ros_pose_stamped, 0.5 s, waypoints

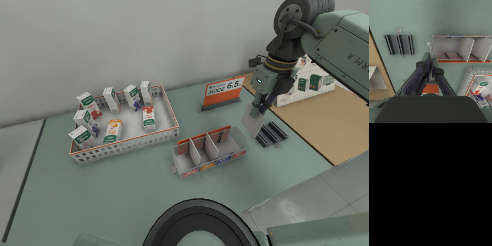R 609 -108 1009, 0 -1 -100, -58 81 -1, 2. Base. Head 15 48. Camera 232 20 1324, 65 17 -74, 26 -97 0
pose: {position: {x: 0.6089, y: -0.1080, z: 1.0086}, orientation: {x: -0.307, y: 0.952, z: -0.005, w: 0.000}}
gripper: {position: 0.0022}
base: {forward: 0.0000, left: 0.0000, turn_left: 0.000}
head: {pan: 0.260, tilt: 0.836}

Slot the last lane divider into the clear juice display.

pose: {position: {x: 0.5662, y: -0.0489, z: 0.9926}, orientation: {x: -0.308, y: 0.951, z: -0.001, w: 0.000}}
gripper: {position: 0.0000}
base: {forward: -0.0001, left: -0.0002, turn_left: 0.000}
head: {pan: 0.260, tilt: 0.834}
